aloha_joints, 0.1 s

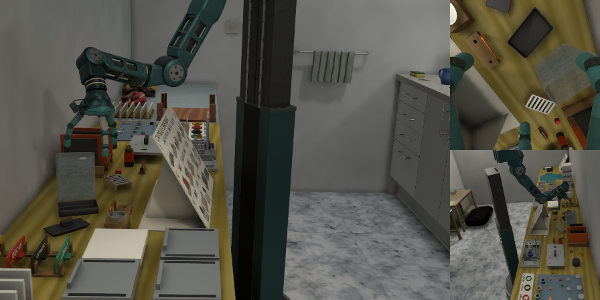R joints -7 25 81 40 -98 101, 528 119 189, 7 -1 -100, 6 -100 1, 143, tips 0 -80 152, 69 40 153, -69 40 153. Torso joints 837. Base. Camera 936 1643 620, -46 -84 -27, -88 47 3
[-0.114, 0.445, 1.420, 0.691, -1.710, 1.758, 0.97, 0.000, -0.080, 0.152, 0.069, 0.040, 0.153, -0.069, 0.040, 0.153, 0.837, 0.000, 0.000, 0.000]

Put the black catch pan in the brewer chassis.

[-0.121, 0.570, 1.188, 0.764, -1.549, 1.816, 0.97, 0.000, -0.079, 0.152, 0.068, 0.040, 0.153, -0.069, 0.040, 0.153, 0.837, 0.000, 0.000, 0.001]
